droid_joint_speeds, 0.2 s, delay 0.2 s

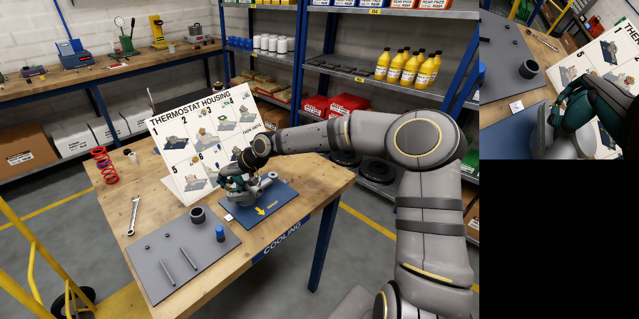R joints 60 40 60 100 -17 26 -29, 558 -35 67, 4 4 -100, 90 43 5, 4, tips 15 27 91, 15 49 92, 6 37 54. Torso joints 512. Base. Camera 96 263 583, 65 -48 -59, -63 -78 -6

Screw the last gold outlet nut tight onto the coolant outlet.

[0.13, 0.08, 0.08, 0.09, 0.02, -0.15, -0.09, 1.00, 0.000, 0.000, 0.000, 0.000, 0.000, 0.000, 0.000, 0.000, 0.000, 0.000, 0.000, 0.000, 0.00]
